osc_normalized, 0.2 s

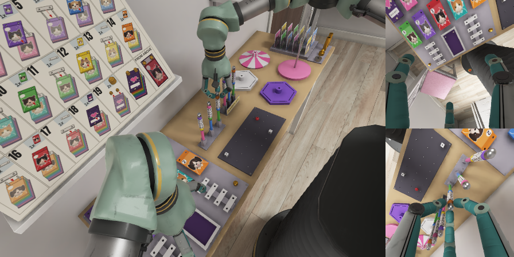R 596 -143 189, 0 0 -100, 100 4 0, 19, tips 0 -17 147, 15 8 146, -15 9 147. L 420 270 257, 0 0 -100, 0 -100 0, 142, tips 0 82 147, 71 -41 147, -71 -41 147. Camera 282 303 699, 45 -42 -79, -79 -59 -14

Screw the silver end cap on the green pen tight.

[0.000, 0.000, 0.000, 0.000, 0.000, 0.000, 0.88, 0.000, 0.022, 0.000, -0.013, -0.007, 0.003, 0.016, -0.010, 0.000, 0.000, 0.000, 0.000, 0.000, 0.000, 0.000, -1.00, 0.000, 0.000, 0.000, 0.000, 0.000, 0.000, 0.000, 0.000, 0.000]
